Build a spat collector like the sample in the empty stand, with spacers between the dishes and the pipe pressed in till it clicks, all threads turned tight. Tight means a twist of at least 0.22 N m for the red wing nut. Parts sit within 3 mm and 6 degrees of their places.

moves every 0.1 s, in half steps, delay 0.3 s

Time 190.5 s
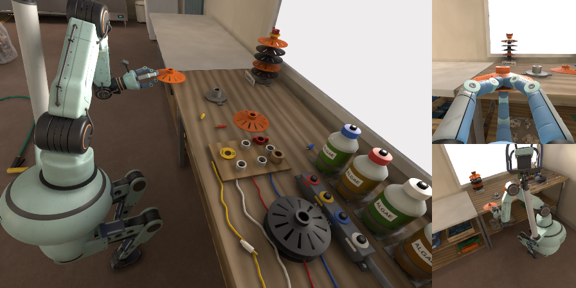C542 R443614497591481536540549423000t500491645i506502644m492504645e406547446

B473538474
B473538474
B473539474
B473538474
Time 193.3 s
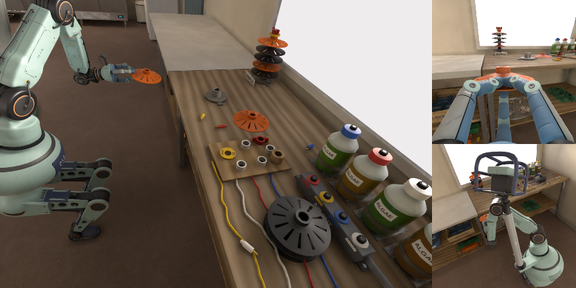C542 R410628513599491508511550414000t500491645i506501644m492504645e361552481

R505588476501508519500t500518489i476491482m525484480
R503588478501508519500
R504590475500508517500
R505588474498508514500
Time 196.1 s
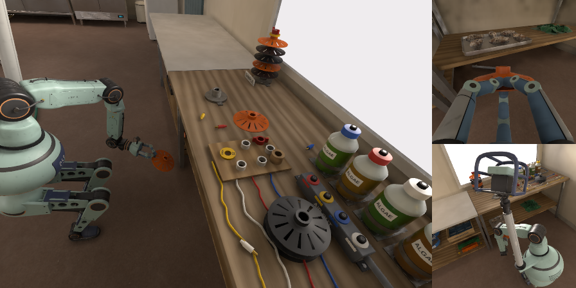C542 R434739482596526486474548416000t500492644i505501644m492504645e387638488

R510534520504496509500
R516550528507492512500
R522562533506488515500
R528570534506486518500
R533574531506484518500
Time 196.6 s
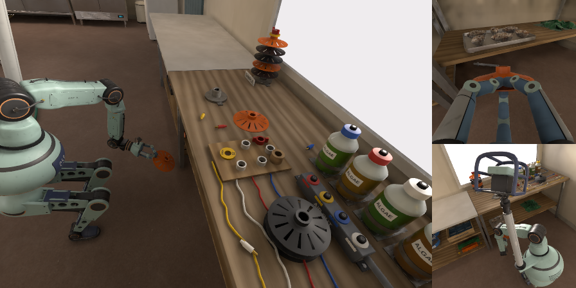C542 R436745485595531489474549417000t500492644i505501644m492504645e387641486

R537574523505482516500
R543574511503480515500
R548572497503480510500
R550564480501478504500i476493482
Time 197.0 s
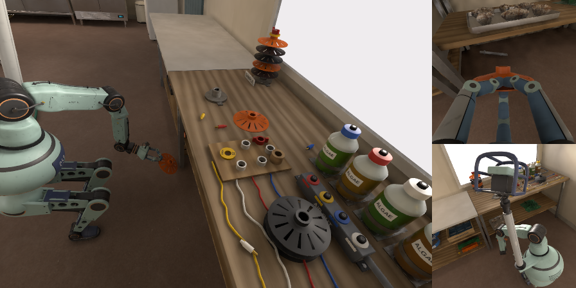C542 R443761493591542500477550416000t500492644i505501644m492504645e390650480

R553556464502478499500
R550550446501480494500
R543542434498484491500
R531534425497488492500
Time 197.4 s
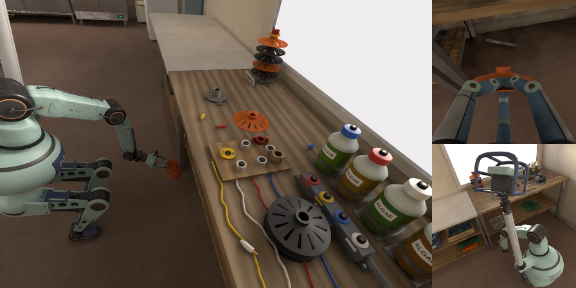C542 R453776491587547514487549414000t500492644i505502644m492504645e394663466

R524534418498490494500
R515532417496492495500
R508530417496494495500
R501526424498494497500
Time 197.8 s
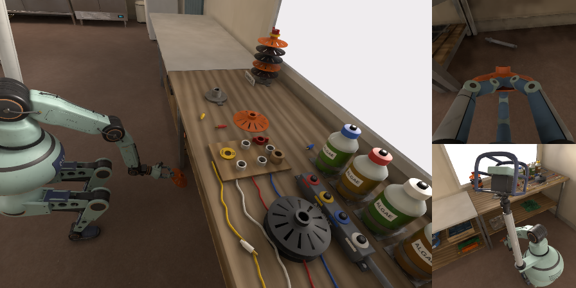C542 R462785476588543523499548412000t500492644i505502644m492504645e395674449

R497522435499494498500
R498516454
R497510472
R499502488499500498500
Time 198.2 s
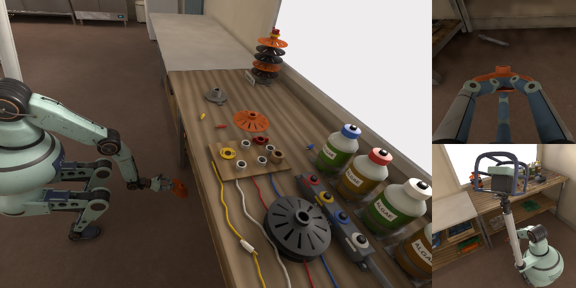C542 R463791459588541526505546411000t500492644i505502644m492504645e395681436

R499502496
hold
hold
R500500500503502500500
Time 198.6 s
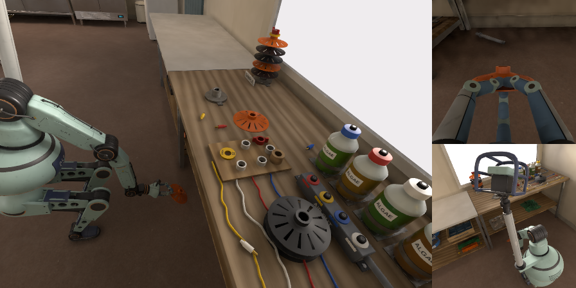C542 R463793454588540527506546411000t500492644i505502644m492504645e394683433

R498500501507502502500
R498500501514506505500i475494483
R502498499522510506500
R500500500527512510500
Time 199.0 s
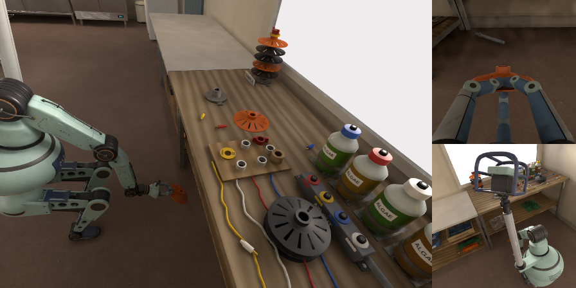C542 R463793454588540527505547412000t500492644i505502644m492504645e394683433

R500500500530514510500
R501500502533514511500
R500500500533516511500
R500500500533516511500
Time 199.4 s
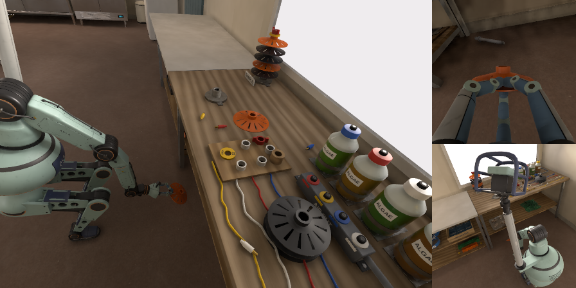C542 R463793454587540527496562421000t500492644i505502644m492504645e394682433

R501500502532514509500
R502500499529512509500
R502500499523510508500
R500500500516508505500
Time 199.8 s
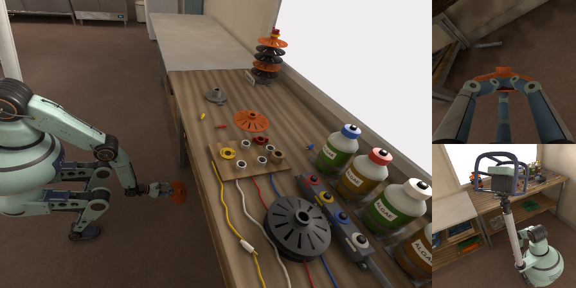C542 R463793454588540527482578441000t500492644i505502644m492504645e394683433

R500500500510506503500
hold
hold
hold
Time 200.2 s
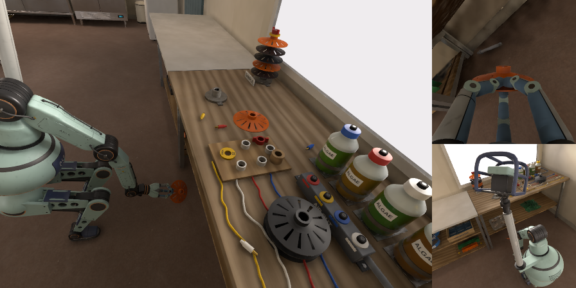C542 R463793454588540527474586455000t500492644i505502644m492504645e394683433

Rm525482478 B501500500
B502500500
B503500500
B504499500
B506499500
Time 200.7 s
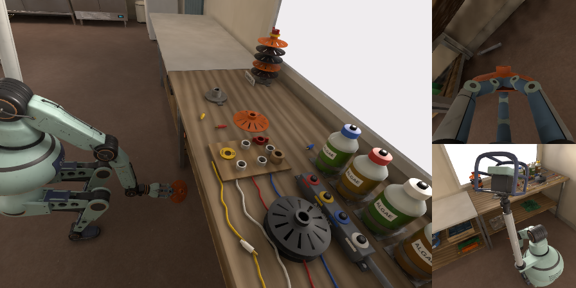C542 R464793454588540526474586456000t500492644i505502644m492504645e394683433

B507499500
B508500500
B509500500
B510499500
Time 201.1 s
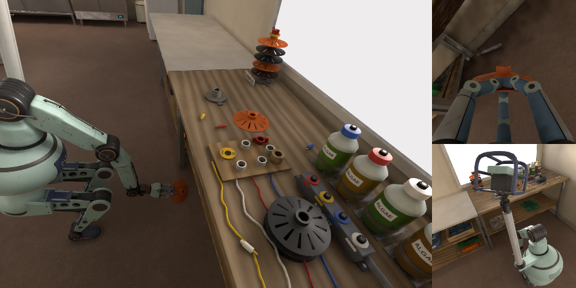C542 R466793454588540526474586456000t500492644i505502644m492504645e397683433

B511499500
B512499500
B513499500
B514499500
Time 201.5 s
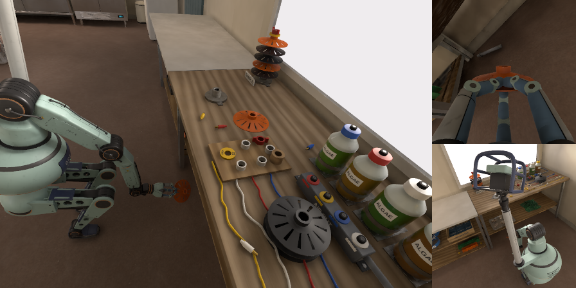C542 R470793455588540526474586456000t500492644i505502644m492504645e401683435

B515499500
B515499500
B515498500
B516498500
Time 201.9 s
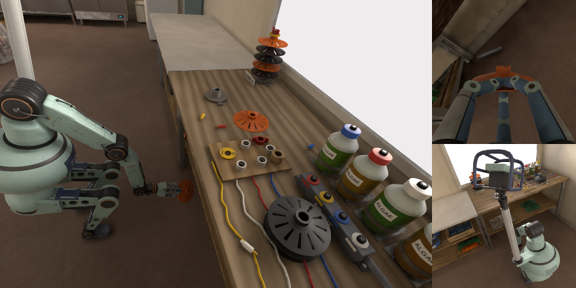C542 R476793457588540526474586456000t500492644i505502644m492504645e407683436

B516499500
B516499500
B517499500
B517499500
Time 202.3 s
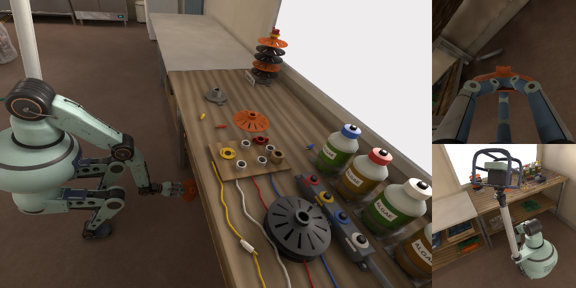C542 R483793458588540526474586456000t500492644i505502644m492504645e414683437

B517499500
B516498500
B516498500
B515499499
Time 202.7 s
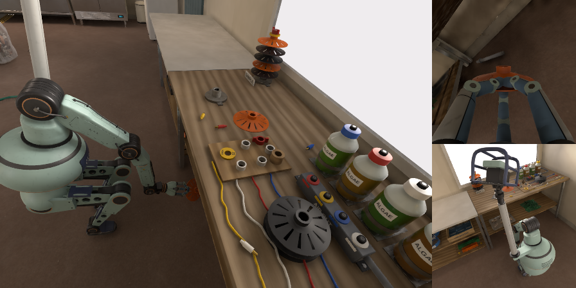C542 R490793460588540526474586456000t500492644i505502644m492504645e421683439

B515499499
B515499500
B514499500
B513499500
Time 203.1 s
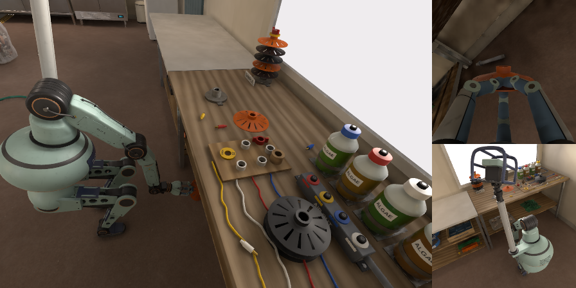C542 R497793461588540526474586456000t500492644i505502644m492504645e428683440

B512499500
B512499500
B511499500
Rt500517489i475495483 B509499500
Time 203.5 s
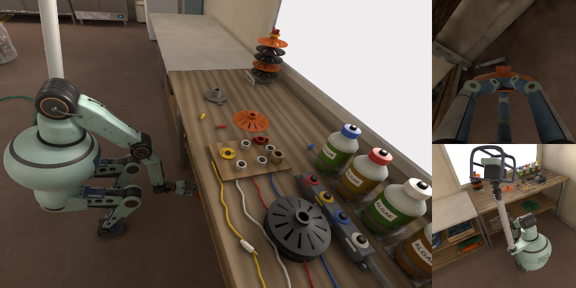C542 R503793462588540526474586456000t500492644i505502644m492504645e433683442

B508499500
B507500500
B506500500
B505500500
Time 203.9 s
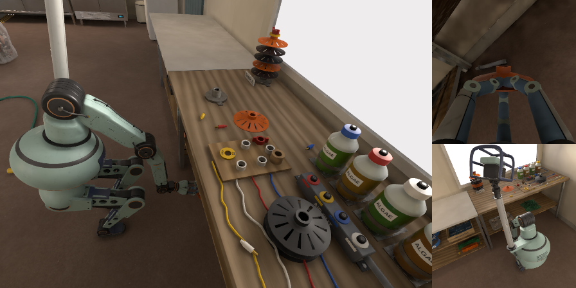C542 R507793463588540526474586456000t500492644i505502644m492504645e438683442

B503499500
B502499500
hold
hold
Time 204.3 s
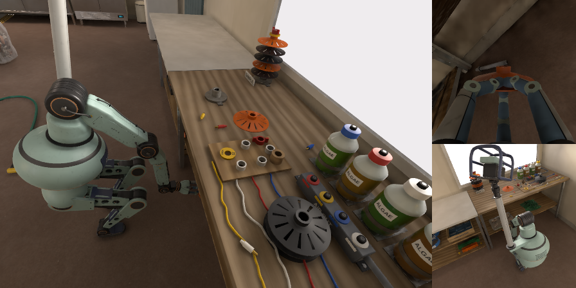C542 R509793464588540526474586456000t500492644i505502644m492504645e440683443

hold
hold
B501500500
B503500500
B505500500
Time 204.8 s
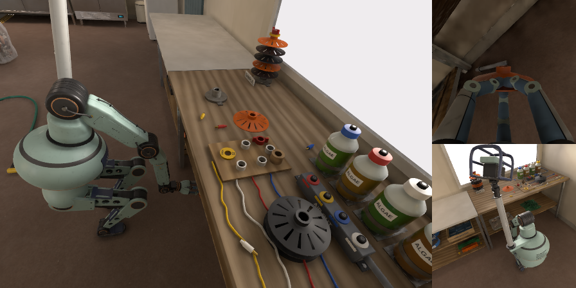C542 R510793464588540526474586456000t500492644i505502644m492504645e440683443

B506500500
B508500500
B510501500
B511501500
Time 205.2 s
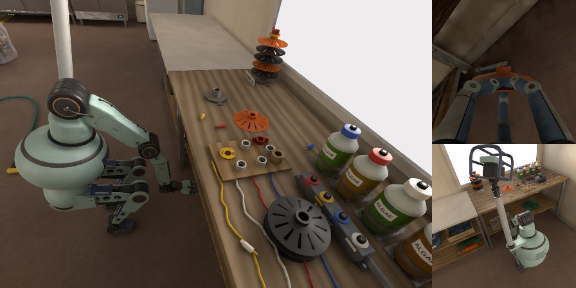C542 R511793464588540526474586456000t500492644i505502644m492504645e442683443

B512501500
B514500500
Rm526482477 B515500501
B515501501
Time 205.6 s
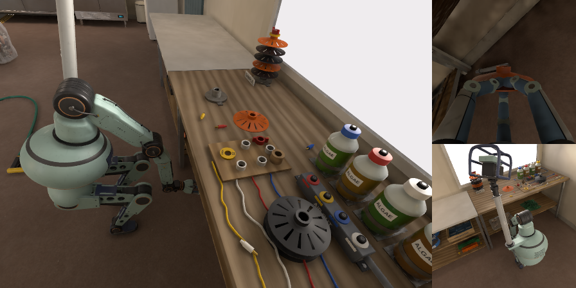C542 R516793466588540526474586456000t500492644i505502644m492504645e446683445

B515501500
B516501500
B516501500
B515501500
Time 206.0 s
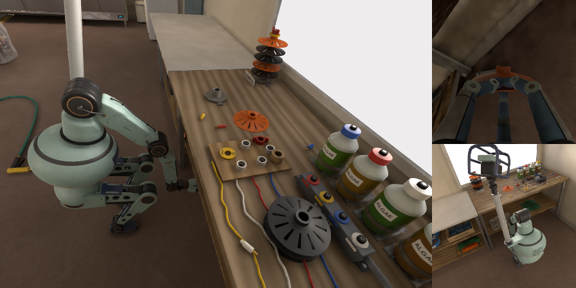C542 R522793468588540526474586456000t500492644i505502644m492504645e453683447

B515500500
B514500500
B513500500
B512501500
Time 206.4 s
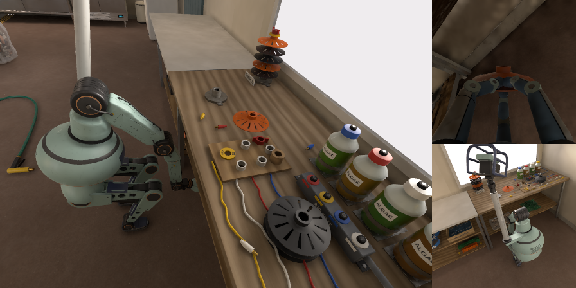C542 R529793470588540526474586456000t500492644i505502644m492504645e459683450

B511501501
B510501501
B508500500
B505500500
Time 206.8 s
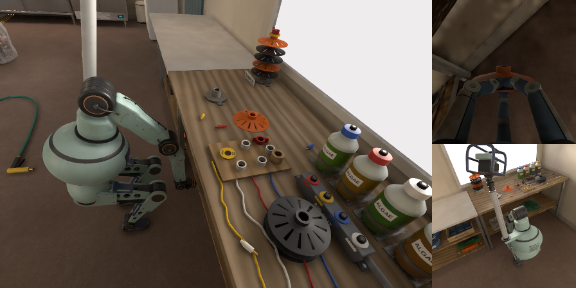C542 R534793472588540526474586456000t500492644i505502644m492504645e464683452

Ri476496484 B503500500
hold
hold
hold
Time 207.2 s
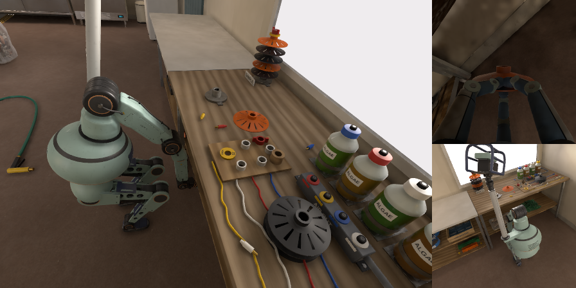C542 R536793473588540527474586456000t500492644i505502644m492504645e467683452

hold
R504498499497498500500
R509498498496498498500
R512498499496500498500
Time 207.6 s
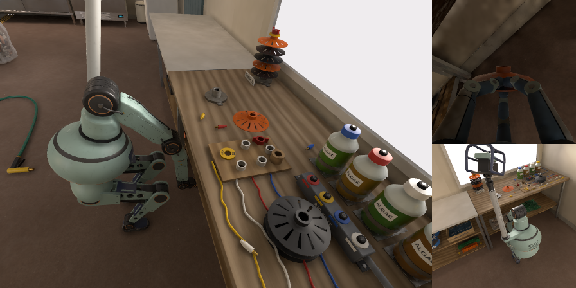C542 R536793473588540526474586456000t500492644i505502644m492504645e467683452

R512498499
R513498500
R507502500
R500506500500500503500
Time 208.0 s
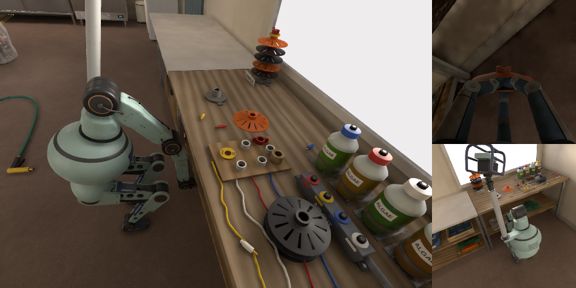C542 R538793473588540526475585453000t500492644i505502644m492504645e467683452

R496508498499500506500
R496508498499500506500
R494510499498500504500
R494510499498500504500
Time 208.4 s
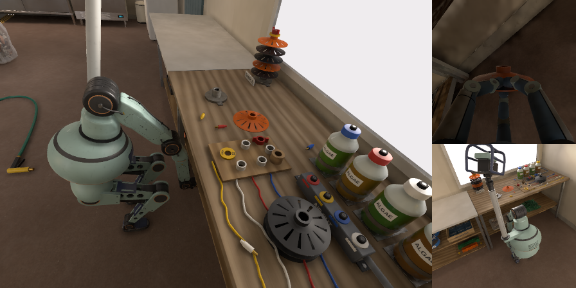C542 R539794473587542526473584453000t500492644i505502644m492504645e467683452

R493508500498500504500
R494508502498498504500
R492508503498498504500
R492506503500500503500
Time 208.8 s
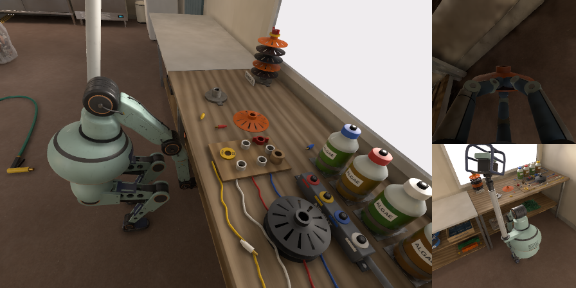C542 R538796473586545525470583452000t500492644i505502644m492504645e467683452

R491502504501500502500
R490502503i477488481m526486480
R491502504500498500500
R489502506
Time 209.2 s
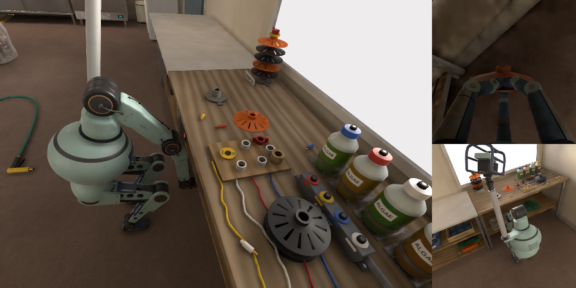C542 R536797473584547526469582451000t500492644i505502644m492504645e467683452

R489502506m525486480
R491500504500498500500
R491500504
R492500506
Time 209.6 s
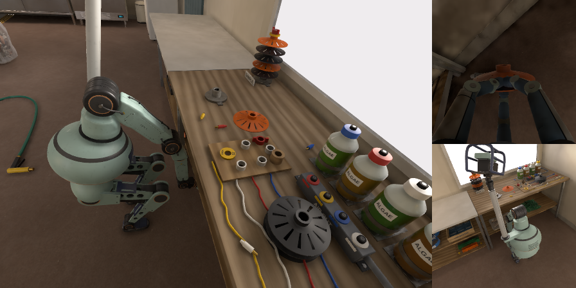C542 R534798475584547526469582451000t500492644i506501644m492504645e466683453

R489500506503498500500
R489500506
R490500507
R490500507500498500500
